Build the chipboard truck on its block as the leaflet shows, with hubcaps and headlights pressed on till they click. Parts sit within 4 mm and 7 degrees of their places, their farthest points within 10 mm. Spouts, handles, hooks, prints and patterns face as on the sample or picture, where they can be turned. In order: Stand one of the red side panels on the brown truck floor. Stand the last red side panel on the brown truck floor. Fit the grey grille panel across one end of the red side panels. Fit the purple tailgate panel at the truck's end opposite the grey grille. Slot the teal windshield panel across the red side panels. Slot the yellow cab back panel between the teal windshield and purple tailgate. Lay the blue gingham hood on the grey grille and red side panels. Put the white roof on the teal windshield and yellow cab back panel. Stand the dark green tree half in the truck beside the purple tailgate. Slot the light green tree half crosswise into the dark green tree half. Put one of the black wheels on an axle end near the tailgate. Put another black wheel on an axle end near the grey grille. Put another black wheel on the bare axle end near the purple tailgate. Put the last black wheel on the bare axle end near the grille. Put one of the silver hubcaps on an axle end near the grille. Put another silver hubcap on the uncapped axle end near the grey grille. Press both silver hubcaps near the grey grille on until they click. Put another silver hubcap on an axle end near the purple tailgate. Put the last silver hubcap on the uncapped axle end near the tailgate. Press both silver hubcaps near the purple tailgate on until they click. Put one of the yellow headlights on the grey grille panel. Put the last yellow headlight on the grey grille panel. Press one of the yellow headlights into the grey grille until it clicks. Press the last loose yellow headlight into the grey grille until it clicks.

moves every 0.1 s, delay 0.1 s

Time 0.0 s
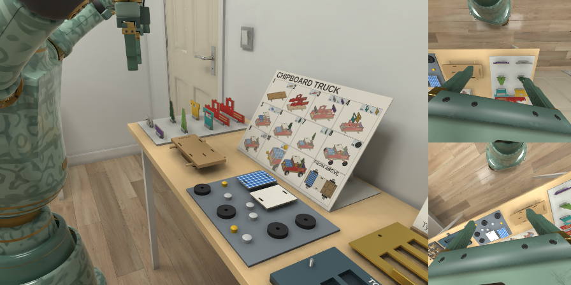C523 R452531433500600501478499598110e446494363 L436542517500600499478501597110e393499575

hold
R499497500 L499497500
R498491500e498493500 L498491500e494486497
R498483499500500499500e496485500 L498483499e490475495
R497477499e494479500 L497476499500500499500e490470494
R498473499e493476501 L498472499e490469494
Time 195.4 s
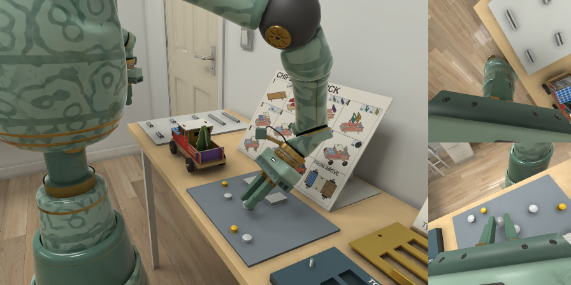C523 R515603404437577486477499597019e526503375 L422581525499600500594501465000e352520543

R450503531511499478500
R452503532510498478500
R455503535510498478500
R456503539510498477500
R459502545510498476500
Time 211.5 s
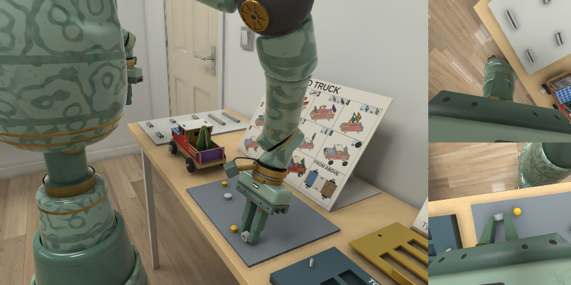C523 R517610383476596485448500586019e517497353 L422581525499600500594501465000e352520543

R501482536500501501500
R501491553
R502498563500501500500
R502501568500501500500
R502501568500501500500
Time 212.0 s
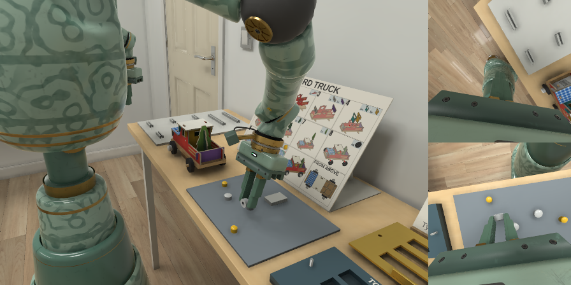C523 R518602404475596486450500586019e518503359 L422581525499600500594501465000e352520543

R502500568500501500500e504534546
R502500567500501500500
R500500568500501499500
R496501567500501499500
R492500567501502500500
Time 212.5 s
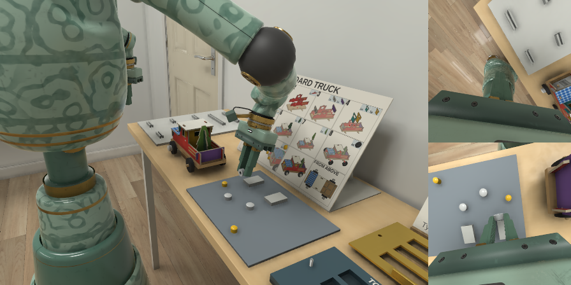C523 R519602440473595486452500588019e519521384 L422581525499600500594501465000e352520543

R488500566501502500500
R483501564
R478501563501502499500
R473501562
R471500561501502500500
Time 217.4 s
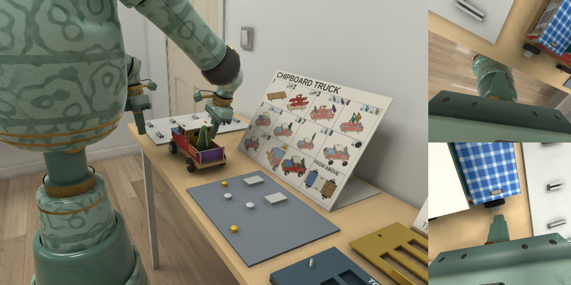C523 R497607508474596513459477588000e502532433 L443599492517598489560481422000e368537528

R500503500 L528520485500512493500
L512517494500505497500
L503512499500502498500
L500507501
L500503501
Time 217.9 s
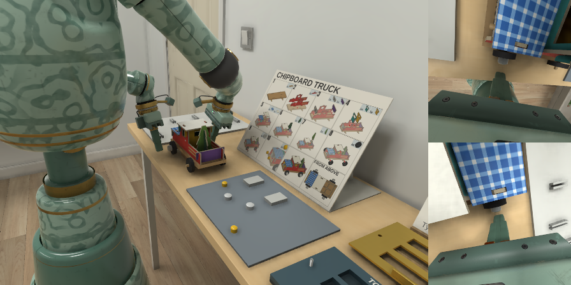C523 R497609508475595516459475587000e501533432 L455609484524596485541476412000e377541522

hold
hold
hold
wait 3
R496502498 L504500501499498500500
R493503496 L509501503499496500500
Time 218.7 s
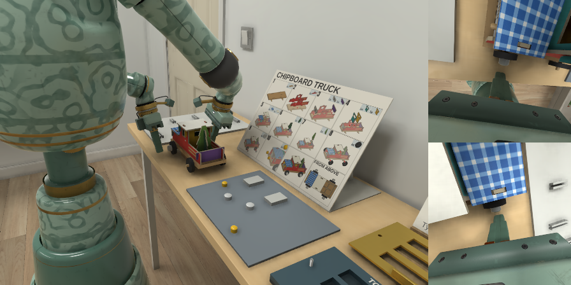C523 R497609508475595516459475587000e501533432 L456610485525596485541476412000e377541522

R495502497 L510501503
L508500502500499500500
R498501499 L505500502
R497501498 L503500502
R495500497 L503499502
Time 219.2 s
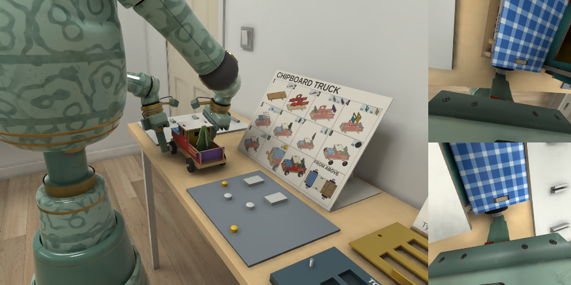C523 R495610507475595516459475587000e501534431 L460610486525596485544475414000e380541521

R493501497 L505498503
R491502496499500501500 L508498504
R490502496 L509498505
R489502496
L508498505501499498500
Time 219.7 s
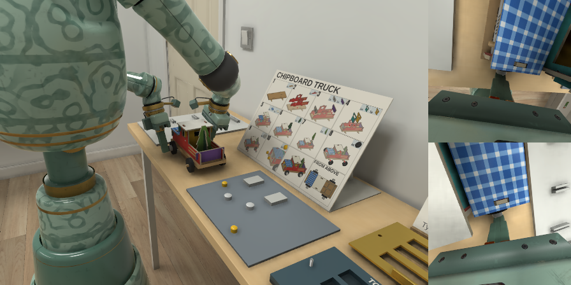C523 R495610507477596516459475588000e501534430 L460610486523596484544475414000e381541521

hold
hold
R492502497 L506498504
R494501498 L504498503e497503497
R497500499 L502499502e495504497
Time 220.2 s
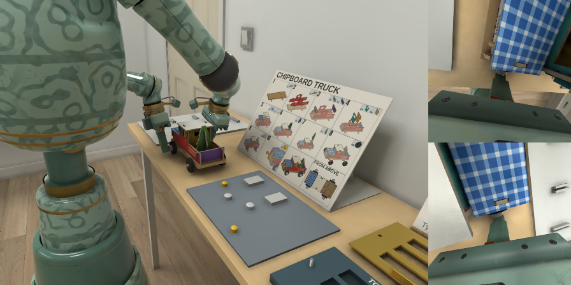C523 R495610507477596516459475588000e501534430 L460610486523596484545475414000e381541521

R499500500 L499499500e495502499
R502500502 L496499498
R506498503 L493498496
R510490502500500501500 L490491496
R514483496499500502510 L486483499501500501500
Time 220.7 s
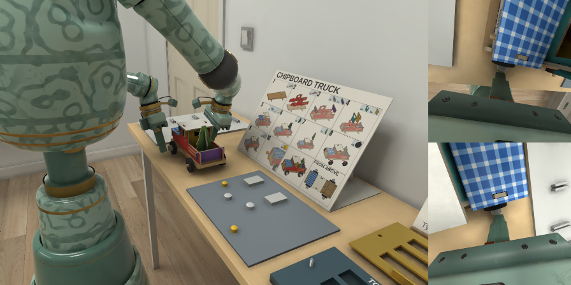C523 R496610508474595515459475588000e501533432 L458609485525596485545475414000e379542520

R519486475496502505508 L478480515502500503500
R522493453493503509517 L471480531504500506500
R523496441492503512500e524495461 L467479541505501508500
R523495438491503512519 L465478544504501508500
R522496436491503512500 L463478545504501509500
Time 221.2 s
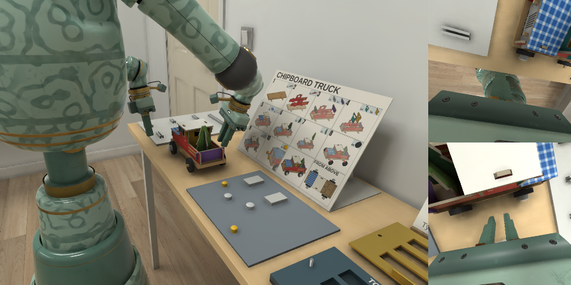C523 R507604488462592508466478591032e510531420 L444599498517598491546484413000e370536530

R519496436491502511500 L463479544505501509500
R516496434491502511500 L465480543505501508500
R513495434491502510500 L468481539504501508500
R510495433491502510500 L475485531503501507500
R507495432491502509500 L483489521502501505500
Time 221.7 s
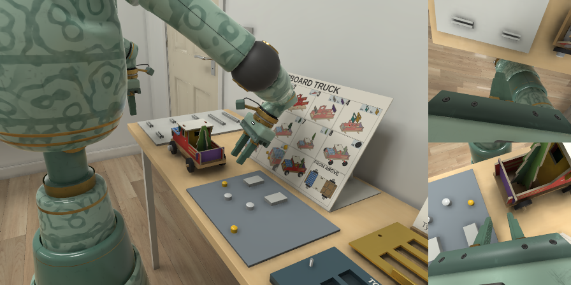C523 R516602454446584496473487595033e517526399 L426588521503600499545497411000e357522542

R506496432491502509500 L491495511
R505496433491501509500 L497498504
R504496435492501508500
R504497440492501507500
R503503460494501505500
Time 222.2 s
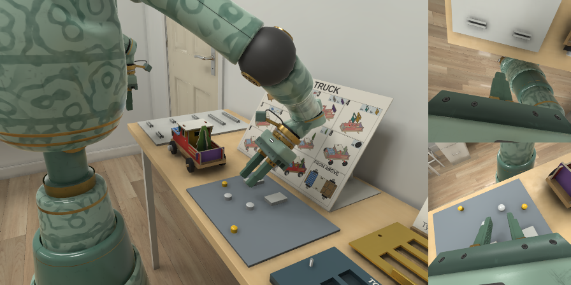C523 R519600419434574487477497597033e519519380 L423586525500600500545500411000e354519544

R501509480497500503500
R500510493
R500507499
hold
hold
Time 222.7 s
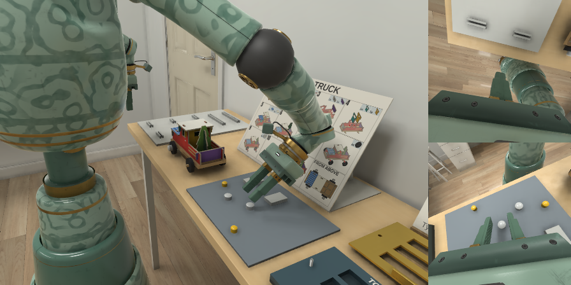C523 R519603411431570484477500597033e518520378 L423586525500600500545500411000e354519544

hold
hold
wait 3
R500508500
R500516500
R499517500
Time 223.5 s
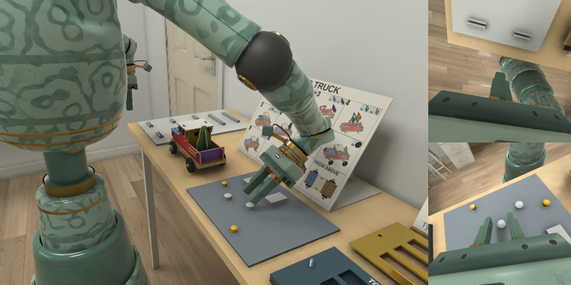C523 R519606411431570484477500597033e518521379 L423586525500600500545500411000e354519544

R500513500
hold
R500502500
hold
hold
R499499500500500500467
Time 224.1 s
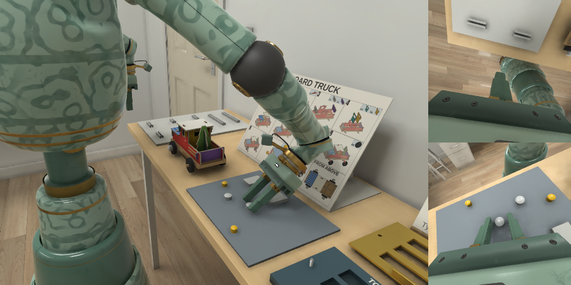C523 R519610411431570484477500597033e516525383 L423586525500600500545500411000e354519544

hold
hold
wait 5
R501500500
hold
hold
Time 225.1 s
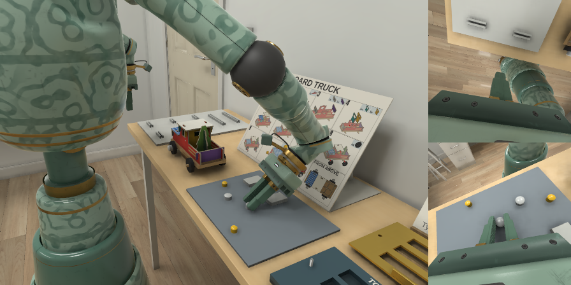C523 R519610411431570484477500597019e516525383 L423586525500600500545500411000e354519544

R500500500
hold
R500498500
R500490500
R498480500500500499500
R491472503502500495500
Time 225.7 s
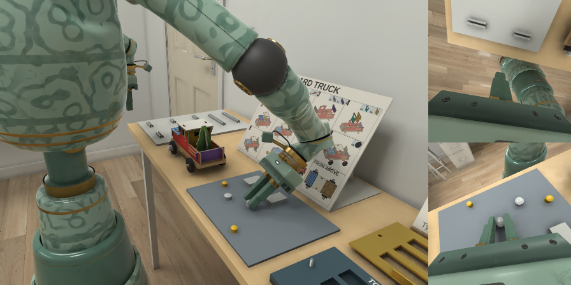C523 R520608411431571484477500597019e517524382 L423586525500600500545500411000e354519544

R482472507506500489500
R468486512510499480500
R457502518513499473500
R454508523514498470500
R456507525514497470500
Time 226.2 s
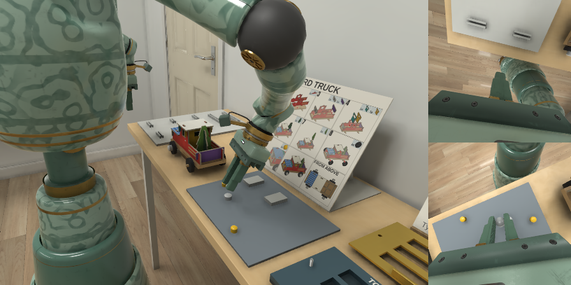C523 R505601418460591494474495596019e518510363 L423586525500600500545500411000e354519544

R457507530515496469500
R458506536515496467500e471546502
R462504542514496464500e455564510
R466502547514497463500e442570520
R469500550513498463500e434565530
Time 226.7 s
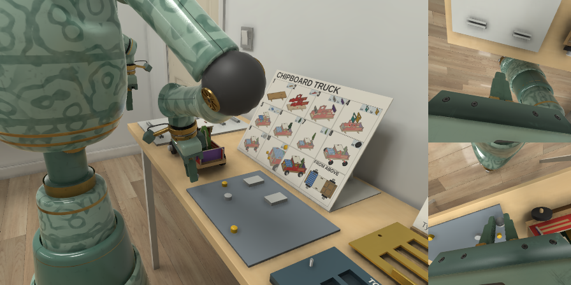C523 R484604436518597517463491593019e505527363 L423586525500600500545500411000e354519544

R470499550511498463500e432555538
R475500541508498469500e445538537
R485505527505498480500
R495508514502498490500
R501508505500499496500
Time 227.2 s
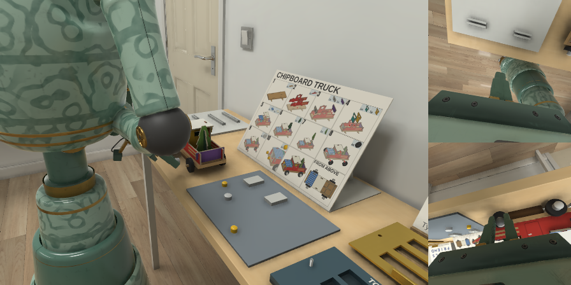C523 R472606456562572530459498591019e477551379 L423586525500600500545500411000e354519544

R503506501500500499500
hold
hold
hold
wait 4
R504503498
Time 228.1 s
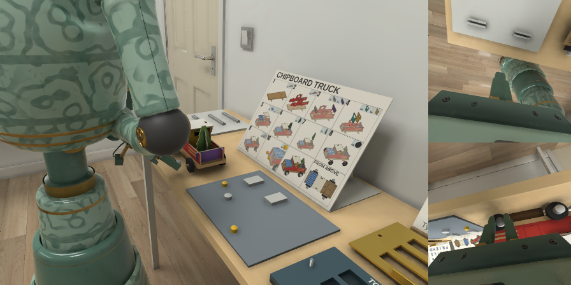C523 R473608456563571530458499591019e476552381 L423586525500600500545500411000e354519544

R508505497500499501500
R509505498
R507504499
R505502500499500501500
R503500501
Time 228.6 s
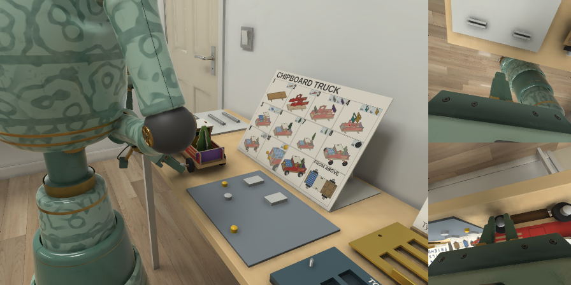C523 R476610456562572531457498590019e479550380 L423586525500600500545500411000e354519544

R502500501500500500500
hold
R501500500
R502499500
hold
